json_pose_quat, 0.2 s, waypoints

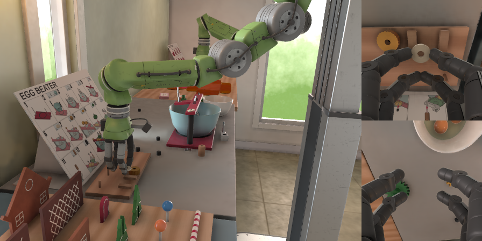R 393 -431 1008, 0 0 -100, 15 99 0, 43, tips 19 -30 146, 18 29 147, -18 30 147, -18 -30 147. L 543 401 875, 0 0 -100, -1 100 0, 19, tips 18 16 146, 18 -19 146, -18 -6 145, -18 5 146. Base. Camera 265 1153 1269, 14 -94 -31, -99 -15 3
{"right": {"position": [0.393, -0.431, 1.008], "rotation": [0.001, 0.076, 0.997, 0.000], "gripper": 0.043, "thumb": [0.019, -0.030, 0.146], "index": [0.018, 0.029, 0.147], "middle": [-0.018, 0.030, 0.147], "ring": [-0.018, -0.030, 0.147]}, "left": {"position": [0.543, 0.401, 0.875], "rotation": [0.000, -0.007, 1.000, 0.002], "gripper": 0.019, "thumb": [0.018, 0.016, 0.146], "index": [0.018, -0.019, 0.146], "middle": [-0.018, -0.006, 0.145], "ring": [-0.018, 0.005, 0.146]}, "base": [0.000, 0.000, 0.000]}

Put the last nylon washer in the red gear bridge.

{"right": {"position": [0.394, -0.432, 1.007], "rotation": [0.001, 0.076, 0.997, 0.001], "gripper": 0.044, "index": [0.018, 0.029, 0.146]}, "left": {"position": [0.541, 0.345, 0.890], "rotation": [-0.001, -0.007, 1.000, 0.001], "gripper": 0.005, "thumb": [0.018, 0.008, 0.143], "index": [0.018, -0.007, 0.142], "middle": [-0.018, 0.005, 0.140], "ring": [-0.018, -0.007, 0.140]}}
